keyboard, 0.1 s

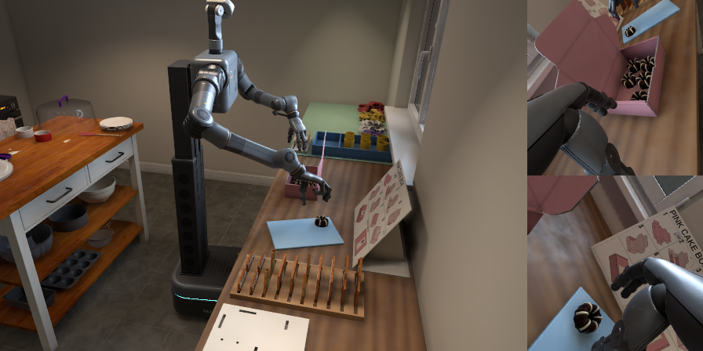R 221 775 1382, 16 97 -21, 96 -10 25, 74, tips 17 1 124, 28 91 125, 6 92 125, -13 40 67. L 180 748 1920, -1 100 0, -49 0 87, 96, tips 16 13 122, 29 -105 124, 6 -107 125, -13 -40 67. Base. Camera 891, 1 44 90, 100 -2 0

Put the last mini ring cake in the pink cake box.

R> d4 f1 s2 e4 x1 L> x1
